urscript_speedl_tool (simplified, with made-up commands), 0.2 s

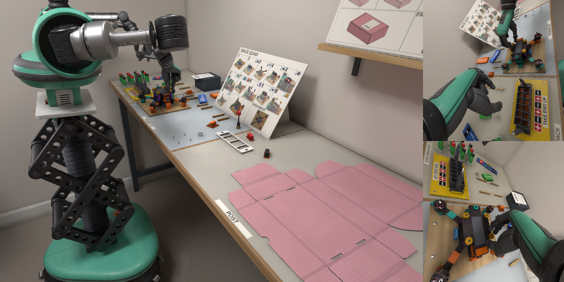R -202 401 1292, 1 100 1, 15 -1 99, 20, tips 15 29 125, 24 64 125, 6 64 126, -9 40 66, -21 39 60. L -361 309 1522, 1 100 0, -92 1 39, 21, tips 15 -22 125, 15 -72 125, 6 -44 75, -10 -40 66, -21 -39 60. Base. Camera 494, 0 47 88, 100 1 0

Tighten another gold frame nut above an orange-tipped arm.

right: speedl(in_tool([-0.004, -0.004, -0.003, 0.04, -0.02, -0.30]), a=5)
right: rq_move(202)
right: set_thumb([0.000, 0.000, 0.000])
right: set_index([0.000, 0.000, 0.000])
right: set_middle([0.000, 0.000, 0.000])
right: set_ring([0.000, 0.000, 0.000])
right: set_little([0.000, 0.000, 0.000])
left: speedl(in_tool([0.000, 0.000, 0.000, 0.00, 0.00, 0.00]), a=5)
left: rq_move(200)
left: set_thumb([0.000, 0.000, 0.000])
left: set_index([0.000, 0.000, 0.000])
left: set_middle([0.000, 0.000, 0.000])
left: set_ring([0.000, 0.000, 0.000])
left: set_little([0.000, 0.000, 0.000])
set_base([0.000, 0.000, 0.00])
